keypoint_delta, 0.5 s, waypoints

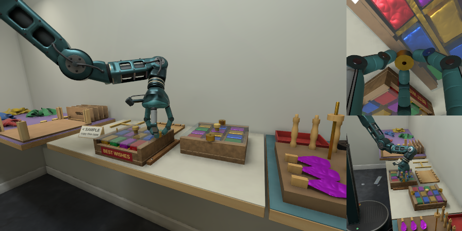R -62 180 562, 0 100 1, 12 -1 99, 28, tips 0 -22 153, 20 12 153, -18 11 152. Base. Camera 261, -1 21 98, 100 4 0

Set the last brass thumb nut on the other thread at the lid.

R500499500498500485502499516t500493500i506503499m493504501 B500500500
